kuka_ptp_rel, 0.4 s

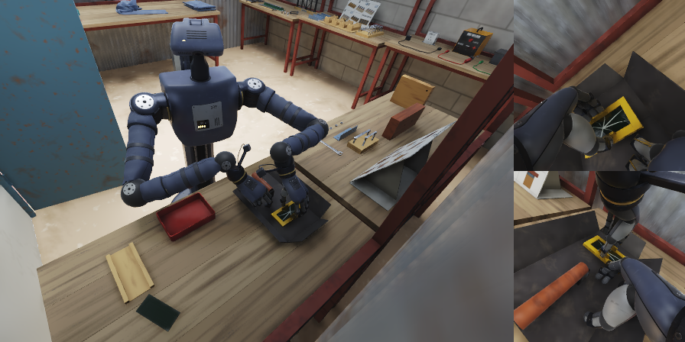R joints 64 22 -69 112 49 -73 56, 471 76 19, -12 25 -96, 85 52 3, 61, tips 15 9 124, 24 85 125, 6 84 125, -10 40 66, -22 39 60. L joints 73 38 -71 109 43 -94 75, 573 149 35, 0 0 -100, -98 -22 0, 44, tips 15 -16 125, 21 -75 126, 4 -76 126, -12 -71 122, -27 -74 109. Torso joints 581. Base. Camera 1007 -265 771, -62 37 -69, 44 89 8

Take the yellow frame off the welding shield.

R: PTP_REL {A1 -1.10, A2 0.17, A3 -0.48, A4 -0.43, A5 -0.83, A6 1.06, A7 -0.27}
R: GRIP(61.3)
L: PTP_REL {A1 -0.03, A2 -0.05, A3 -0.01, A4 -0.32, A5 0.03, A6 0.19, A7 -0.17}
L: GRIP(27.6)
L: SET_thumb({thumb_x 2.9, thumb_y -28.1, thumb_z -9.5})
L: SET_index({index_x -1.0, index_y 18.1, index_z -3.3})
L: SET_middle({middle_x 0.8, middle_y 11.5, middle_z -2.3})
L: SET_ring({ring_x 0.0, ring_y 3.3, ring_z 0.0})
L: SET_little({little_x -0.1, little_y 3.3, little_z 0.0})
